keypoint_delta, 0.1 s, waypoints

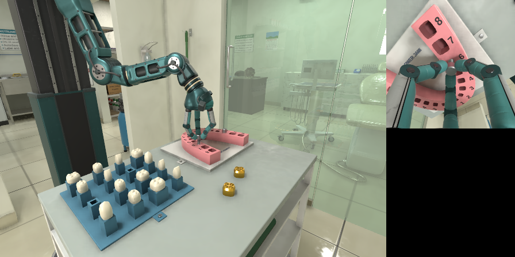R 14 243 649, 0 100 0, -90 0 43, 14, tips 0 -15 152, 14 8 152, -12 7 152. Base. Camera 321, -1 32 95, 100 2 0

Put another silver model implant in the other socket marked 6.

R499507501489501504514501493t500508496i490494495m510494495 B500500500
